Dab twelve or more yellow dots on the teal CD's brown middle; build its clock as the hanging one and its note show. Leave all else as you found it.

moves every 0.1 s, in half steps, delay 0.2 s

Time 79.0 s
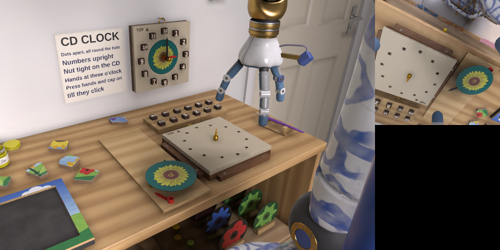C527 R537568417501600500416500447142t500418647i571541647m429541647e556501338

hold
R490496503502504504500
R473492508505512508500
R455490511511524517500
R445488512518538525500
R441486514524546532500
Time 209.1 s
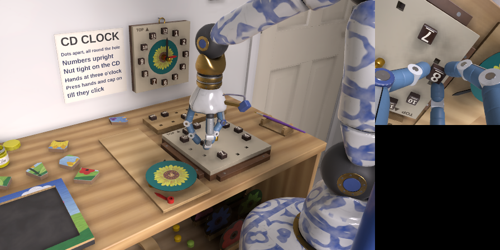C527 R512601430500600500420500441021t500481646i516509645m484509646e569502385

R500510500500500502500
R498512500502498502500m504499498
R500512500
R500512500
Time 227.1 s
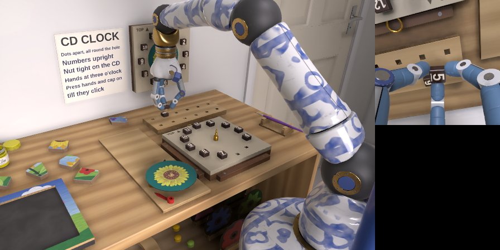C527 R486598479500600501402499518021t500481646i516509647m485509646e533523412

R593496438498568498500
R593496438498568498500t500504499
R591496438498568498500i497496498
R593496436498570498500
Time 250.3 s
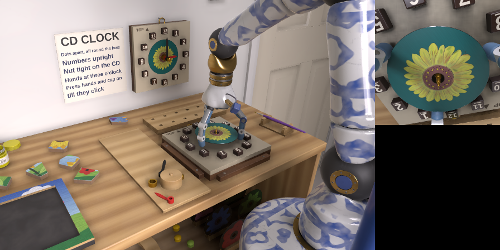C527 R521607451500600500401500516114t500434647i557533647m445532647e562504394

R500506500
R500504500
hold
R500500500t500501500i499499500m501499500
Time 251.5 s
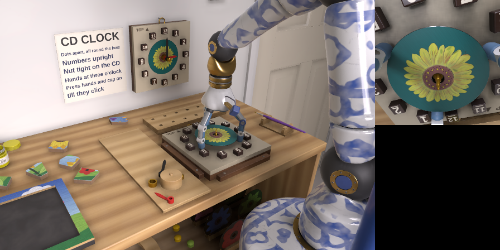C527 R521608452500600500401500516115t500434646i557533646m445531646e561504394

Rt500499500i501500500m500500499
Ri501501500m499501499
Rt500498500i502501500m498501500
Rt500497500i503502500m497502500
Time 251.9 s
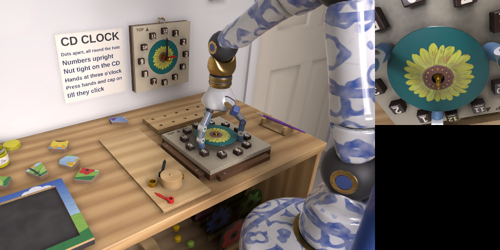C527 R521608452500600500401500516115t500434646i558533646m445532647e561504394

Rt500495500i505503500m495503500
Ri503502500m495503500
Rt500498500i501501500
hold
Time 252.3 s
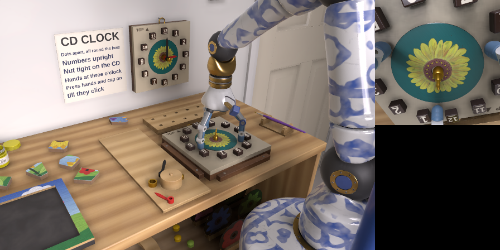C527 R521608452500600500401500516122t500430646i561535647m442534646e561504394

hold
hold
hold
hold
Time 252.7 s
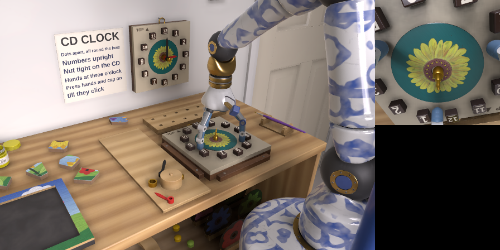C527 R521608452500600500401500516127t500428646i562536647m438536646e561504394

hold
hold
R500498500
R500484500
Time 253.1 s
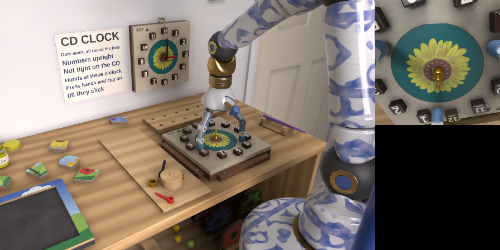C527 R521608452500600500401500516127t500428646i562536647m438536646e561504394

R500466500
R500452498
R500448500
R500464500
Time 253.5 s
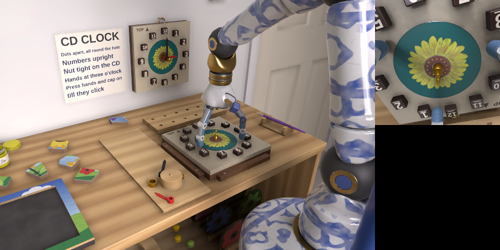C527 R521605452500600500401500516127t500428646i562536647m438536646e563504393

hold
hold
hold
R492500493t500507500i495497500m505497500
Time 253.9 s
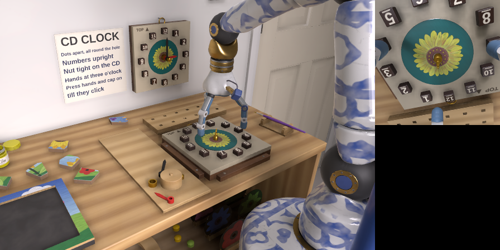C527 R521598452500600500401500516127t500428646i562536647m438536646e565503391

R487500485t500513500i491495500m510494500
R483500481t500513500i489494500m511494500
R481500479i489494500m511494500
R476502472500504500500i489494500m511494500
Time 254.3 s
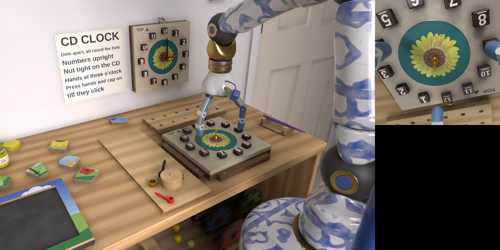C527 R519598450500600500401500516117t500435647i558533647m442533646e565503391

R472502466500508500500t500503500i489494500m511494500
R468500464500510500500t500505500i489494500m511494499
R465500461500512500500t500507500i490494495m511494495
R465502459498512500500t500509500i490494491m510494491
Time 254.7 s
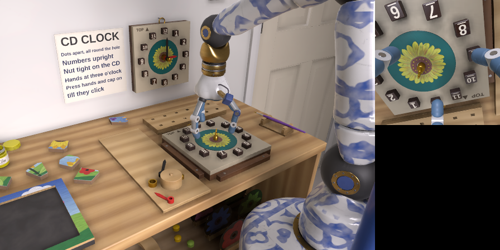C527 R515598445500600500402500519091t500443647i545526647m455526646e565503389

R465502459498514500500t500509500i490494487m511493488
R463502457500516502500t500511495i490494490m510494491
R463502457500516502500t500512491i490494495m510495495
R463500457500516500500t500511488i491495498m508496498
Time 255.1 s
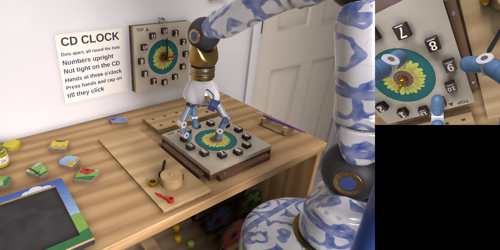C527 R507599436501600500404501528064t500452647i531518638m469518638e564503388

R463500459498516500500t500512490i495497499
R463502457498516500500t500509495i497498500
R463502457500516500500t500507498m501499500
R465502457500516502500t500505499
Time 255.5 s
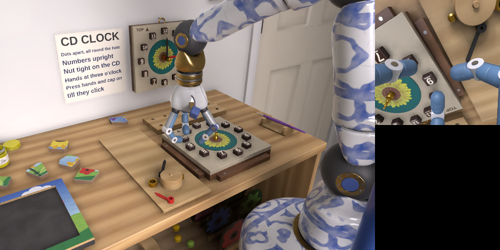C527 R499599427501600500408500539038t500467635i521512633m479512633e562503387

R465502459500514502500t500502501
R465502459498514500500t500495501i498499499m502499499
R465504461498514500500t500502500i500500499m500499500
R467506462500514502500m499500500
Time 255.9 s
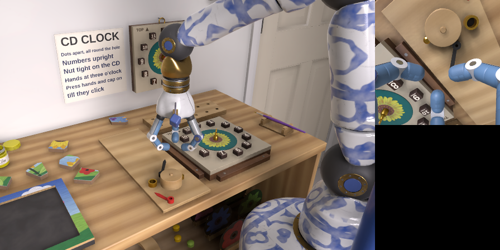C527 R492599419500600500413500549031t500475633i520511633m480512633e559503386

R470506466500512502500i501500500m499500500
R476510472500510500500
R480516476
R483518479500504500500
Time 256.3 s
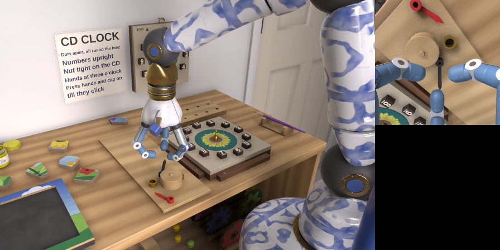C527 R485600411500600500418500557030t500476633i520511632m480511632e555504386

R485518483500504502500
R491518491500504502500
R496518496
R500518500
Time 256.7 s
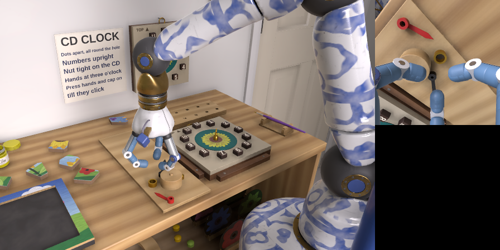C527 R481604406500600500420500561030t500477633i520511632m480511632e551506386

R500516500
R500510500
hold
hold
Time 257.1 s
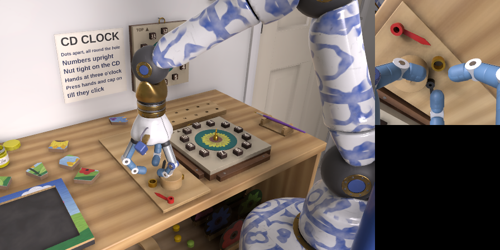C527 R480608406500600500421500561030t500477633i520511632m480511632e549506386

hold
R500508500
R498516500500502500500
R498520498
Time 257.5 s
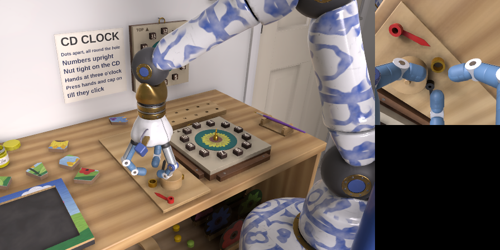C527 R480608406500600500421500561030t500477633i520511632m480511632e549506386

R500520498500504500500
R500522500500504500500
R500522502500504500500
R500520500
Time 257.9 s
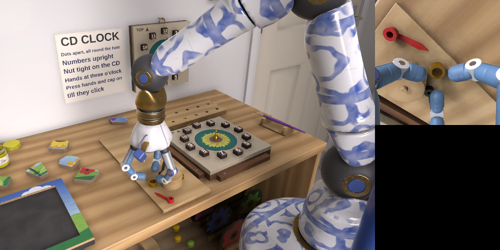C527 R480612405500600500422500562030t500477633i520511632m480511632e547507387

R502516500500502500500
R500510500
hold
hold
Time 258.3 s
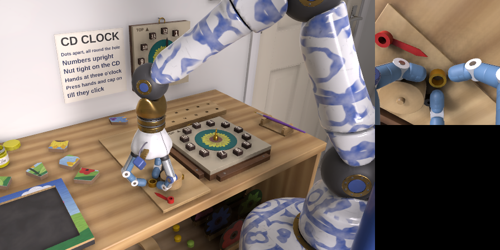C527 R480616406500600500423500564030t500477633i520511632m480511632e545508387

hold
Rt500505500i496498501m504498501
hold
Ri496498500m504498500
